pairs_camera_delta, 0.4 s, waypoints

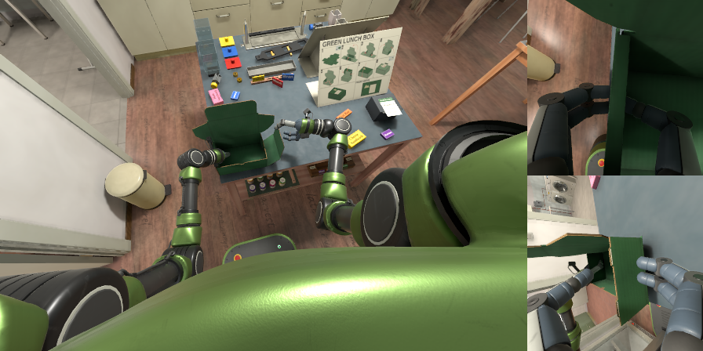R 73 -188 836, -80 3 60, 58 25 77, 57, tips 0 -37 135, 12 36 136, -12 37 136. L -220 -92 929, -12 -11 99, 98 -19 10, 4, tips 0 10 126, 12 -11 129, -12 -11 128. Base. Camera 821, 0 -41 -91

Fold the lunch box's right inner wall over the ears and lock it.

R: position x=+38 y=-3 z=+22 rotation rx=-1.0 ry=+0.8 rz=+4.9 grip=+1 thumb thumb_x=+0 thumb_y=+0 thumb_z=+0 index index_x=+0 index_y=+0 index_z=+0 middle middle_x=+0 middle_y=+0 middle_z=+0 | L: position x=-1 y=+2 z=+7 rotation rx=+0.6 ry=+0.0 rz=+0.2 grip=-4 thumb thumb_x=+0 thumb_y=-15 thumb_z=-11 index index_x=+0 index_y=+16 index_z=-8 middle middle_x=+0 middle_y=+11 middle_z=-6 | base forward=+0 left=+0 turn_left=+0.0
